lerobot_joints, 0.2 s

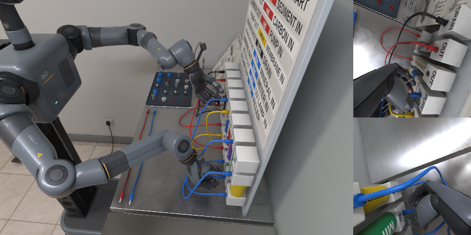R joints 46 44 -54 84 40 -65 -167, 738 -206 89, 82 33 -46, -27 -48 -83, 30, tips 17 24 124, 26 70 125, 6 70 124, -15 70 121. L joints 73 47 -64 94 60 -64 -150, 739 43 282, 82 -49 -28, 17 -26 95, 30, tips 17 -24 123, 26 -70 125, 6 -70 124, -15 -70 121. Torso joints 767. Base. Camera 663 -668 791, -10 74 -67, 99 10 -3
{"right_j1.pos": 46.2, "right_j2.pos": 43.6, "right_j3.pos": -53.7, "right_j4.pos": 84.0, "right_j5.pos": 39.8, "right_j6.pos": -65.2, "right_j7.pos": -166.5, "right_grip.pos": 31, "right_thumb_x.pos": 17.0, "right_thumb_y.pos": 23.5, "right_thumb_z.pos": 123.6, "right_index_x.pos": 25.6, "right_index_y.pos": 70.1, "right_index_z.pos": 124.8, "right_middle_x.pos": 5.6, "right_middle_y.pos": 70.1, "right_middle_z.pos": 124.1, "right_ring_x.pos": -14.6, "right_ring_y.pos": 69.9, "right_ring_z.pos": 121.2, "left_j1.pos": 72.9, "left_j2.pos": 46.6, "left_j3.pos": -64.2, "left_j4.pos": 94.2, "left_j5.pos": 60.2, "left_j6.pos": -64.0, "left_j7.pos": -149.6, "left_grip.pos": 31, "left_thumb_x.pos": 17.0, "left_thumb_y.pos": -23.8, "left_thumb_z.pos": 123.4, "left_index_x.pos": 25.6, "left_index_y.pos": -69.9, "left_index_z.pos": 124.5, "left_middle_x.pos": 5.6, "left_middle_y.pos": -69.9, "left_middle_z.pos": 124.3, "left_ring_x.pos": -14.6, "left_ring_y.pos": -69.6, "left_ring_z.pos": 120.7, "t1.pos": 767.3, "forward.pos": 0.0, "left.pos": 0.0, "turn_left.pos": 0.0}

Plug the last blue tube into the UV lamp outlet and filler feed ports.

{"right_j1.pos": 44.1, "right_j2.pos": 48.6, "right_j3.pos": -51.5, "right_j4.pos": 90.2, "right_j5.pos": 42.5, "right_j6.pos": -67.1, "right_j7.pos": -167.1, "right_grip.pos": 30, "right_thumb_x.pos": 17.0, "right_thumb_y.pos": 23.6, "right_thumb_z.pos": 123.6, "right_index_x.pos": 26.1, "right_index_y.pos": 70.0, "right_index_z.pos": 124.8, "right_middle_x.pos": 5.6, "right_middle_y.pos": 70.5, "right_middle_z.pos": 124.9, "right_ring_x.pos": -15.0, "right_ring_y.pos": 70.3, "right_ring_z.pos": 121.4, "left_j1.pos": 71.1, "left_j2.pos": 52.0, "left_j3.pos": -62.4, "left_j4.pos": 99.9, "left_j5.pos": 62.3, "left_j6.pos": -64.9, "left_j7.pos": -149.9, "left_grip.pos": 31, "left_thumb_x.pos": 17.2, "left_thumb_y.pos": -22.8, "left_thumb_z.pos": 123.6, "left_index_x.pos": 25.7, "left_index_y.pos": -70.2, "left_index_z.pos": 124.5, "left_middle_x.pos": 5.6, "left_middle_y.pos": -69.8, "left_middle_z.pos": 124.5, "left_ring_x.pos": -15.0, "left_ring_y.pos": -69.1, "left_ring_z.pos": 120.7, "t1.pos": 767.3, "forward.pos": -0.1, "left.pos": 0.0, "turn_left.pos": 0.0}
